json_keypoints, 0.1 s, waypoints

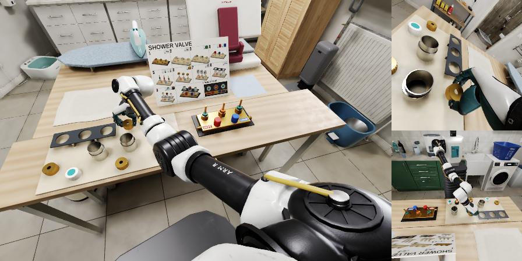R 659 -25 58, 0 0 -100, 54 84 -1, 37, tips 15 21 124, 25 73 125, 6 73 125, -10 41 57, -21 41 51. Base. Camera 83 -40 630, 54 -32 -78, -48 -88 2
{"arm": {"points": [658.9, -24.1, 178.2, 643.1, -48.7, 58.4, 674.1, -0.4, 58.1], "thumb": [14.6, 21.0, 124.1], "index": [24.6, 73.3, 125.3], "middle": [6.3, 73.5, 124.7], "ring": [-10.1, 41.3, 56.8], "little": [-21.4, 40.6, 51.5]}, "base": [0.0, 0.0, 0.000]}

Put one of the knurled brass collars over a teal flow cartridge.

{"arm": {"points": [652.5, -55.9, 248.2, 641.2, -73.8, 128.1, 664.5, -37.5, 128.3], "thumb": [18.0, 54.2, 112.9], "index": [21.9, 54.3, 120.4], "middle": [5.9, 56.2, 118.8], "ring": [-10.2, 43.4, 55.5], "little": [-21.0, 40.8, 51.0]}}
